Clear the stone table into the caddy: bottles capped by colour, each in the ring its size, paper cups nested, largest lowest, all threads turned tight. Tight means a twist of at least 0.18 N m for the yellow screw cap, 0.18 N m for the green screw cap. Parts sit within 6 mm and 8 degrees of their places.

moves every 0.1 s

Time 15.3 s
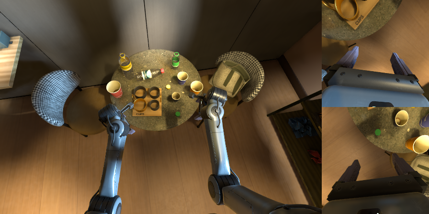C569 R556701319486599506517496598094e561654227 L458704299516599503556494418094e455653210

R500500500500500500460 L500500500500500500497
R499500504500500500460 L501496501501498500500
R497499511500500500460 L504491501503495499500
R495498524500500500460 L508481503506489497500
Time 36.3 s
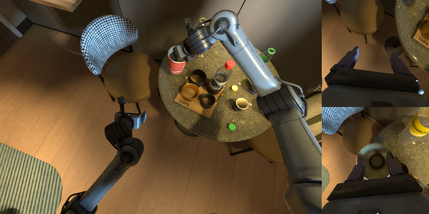C569 R526640364479586547591500542063e592604289 L473666304506582557600500491091e433653208

R534471455499497499500e560456493
R534481455498498500500e556461486
R530491457498498500500e548470481
R523506466498498500500e539479480
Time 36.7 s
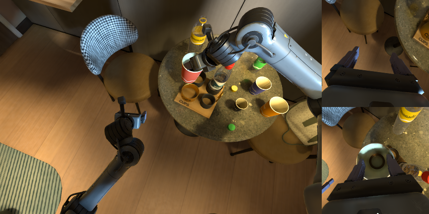C569 R539633346478586546589499545063e616588283 L473666304506582557600500491091e433652209

R516519476499498500500e529486482
R510532485e519494486
R506537490e512502489
R503531495e506507493
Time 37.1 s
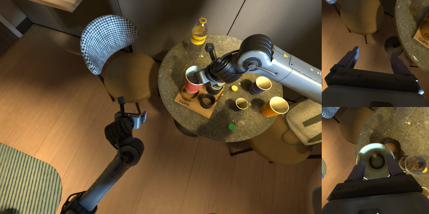C569 R544647339478587545589499546063e625585277 L473666304505582557600500491091e433653209

R501520498
R500510500
hold
hold
hold
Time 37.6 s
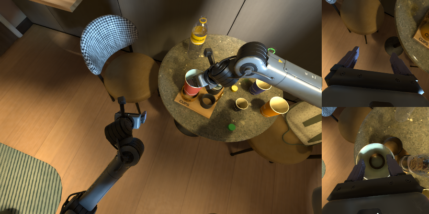C569 R544650339478587545589499546063e625587276 L473666304505582557600500491091e433652209

R500505500
R500512500499499500500
R500520499
R500525500500500501500
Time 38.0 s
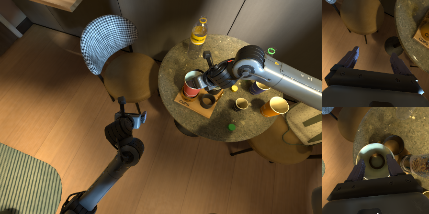C569 R544655339477587544588500547063e625589275 L473666304505582557600500491091e433652209

R500523500
R500519499500500500490
R500512500500500500490
R500506501500500500490
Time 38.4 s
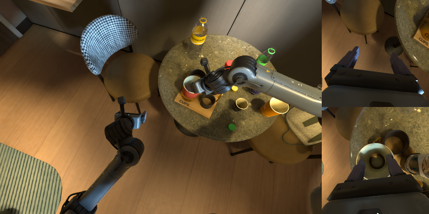C569 R544664339477587544589500547063e625593274 L473666304505582557600500491091e433652209

R500503500
hold
R500500500500500500496
hold
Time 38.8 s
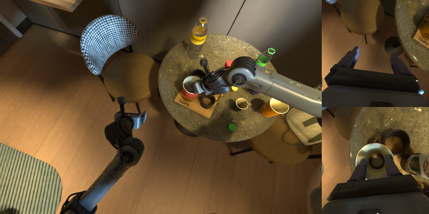C569 R544665339477587544588500547053e625593274 L473666304505582557600500491091e433652209

hold
R500500500
hold
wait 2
R500497500 L505496504
